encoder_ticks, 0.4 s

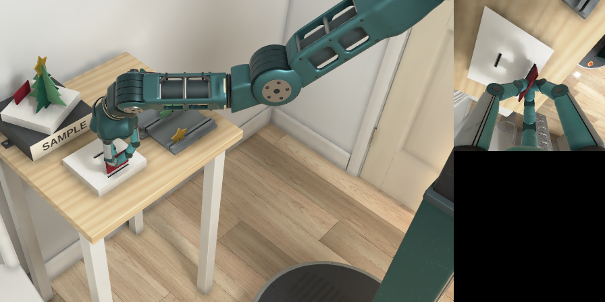R joints -44 38 47 -32 -59 -126, 509 346 68, 0 0 -100, -100 0 0, 0, tips 0 -10 152, 5 3 151, -5 3 151. Torso joints 764. Base. Camera -209 861 983, 44 -55 -71, -73 -68 7
1548,2485,2587,1689,1378,616,0,0,-10,152,5,3,151,-5,3,151,764,0,0,2048

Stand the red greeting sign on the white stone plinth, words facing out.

1548,2483,2584,1687,1386,620,28,0,17,134,-22,-13,127,22,-13,127,765,0,0,2048
